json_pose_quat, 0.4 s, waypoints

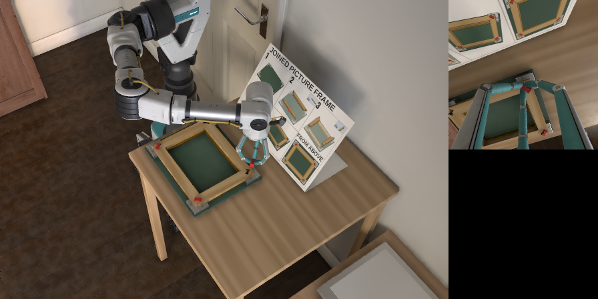R 594 -38 929, 3 -2 -100, 67 -74 3, 4, tips 0 -7 199, 8 5 199, -9 5 199. Base. Camera 1371 -647 2322, -50 32 -81, 53 85 1
{"arm": {"position": [0.594, -0.038, 0.929], "rotation": [0.015, 0.934, 0.358, 0.008], "gripper": 0.004, "thumb": [0.000, -0.007, 0.199], "index": [0.008, 0.005, 0.199], "middle": [-0.009, 0.005, 0.199]}, "base": [0.000, 0.000, 0.000]}

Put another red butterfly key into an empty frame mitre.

{"arm": {"position": [0.593, -0.056, 0.921], "rotation": [0.022, 0.917, 0.397, 0.008], "gripper": 0.012, "thumb": [0.000, 0.008, 0.193], "index": [-0.013, -0.008, 0.189], "middle": [0.012, -0.006, 0.189]}}
